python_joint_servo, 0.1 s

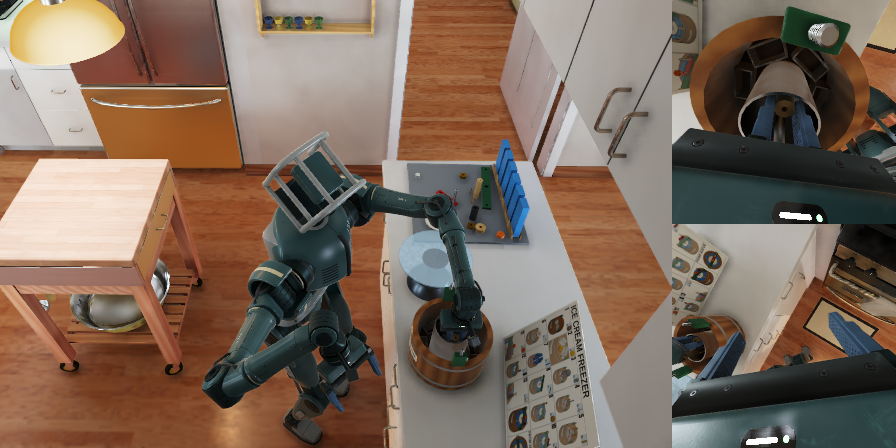R joints 129 77 -84 110 -80 107 -125, 390 -381 371, 42 0 -91, -32 -94 -15, 110. L joints 108 2 -109 63 114 -86 -5, 522 -9 166, -2 6 -100, -88 -47 -1, 23. Torso joints 453. Base. Camera 617 -874 1507, -34 59 -73, 87 50 0
right.servo_j([2.259, 1.342, -1.474, 1.917, -1.395, 1.872, -2.178])
right.gripper.move(0.110)
left.servo_j([1.884, 0.029, -1.900, 1.099, 1.987, -1.503, -0.091])
left.gripper.move(0.023)
torso.move(0.453)
base.move(0.000, 0.000, 0.000)

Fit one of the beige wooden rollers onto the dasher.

right.servo_j([2.261, 1.341, -1.473, 1.916, -1.394, 1.874, -2.178])
left.servo_j([1.860, 0.035, -1.907, 1.120, 1.967, -1.474, -0.076])
left.gripper.move(0.019)
